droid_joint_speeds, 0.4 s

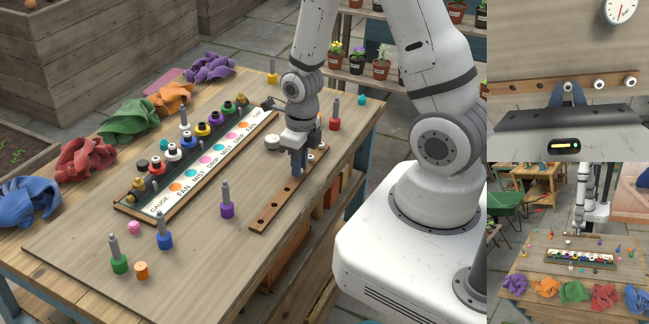R joints 4 26 143 0 11 -11, 374 -25 43, 0 0 -100, 12 -99 0, 18. Torso joints 537. Base. Camera -104 746 752, 51 -61 -61, -78 -62 -4

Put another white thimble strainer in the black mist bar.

[-0.04, -0.33, -0.20, 0.00, 0.53, 0.04, 0.86, 0.000, 0.000, 0.000, 0.000]
